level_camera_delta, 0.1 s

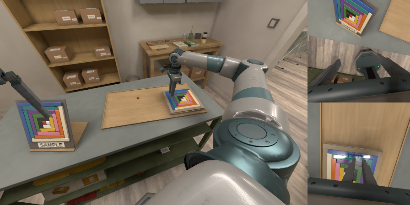R 126 510 623, 0 100 0, -20 0 98, 22. L -377 257 176, 0 100 0, 77 0 64, 128. Base. Head -40 44. Camera 1440, 0 70 72, 100 0 0

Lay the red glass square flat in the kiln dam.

R420500504500500500500 L500500500500500500500
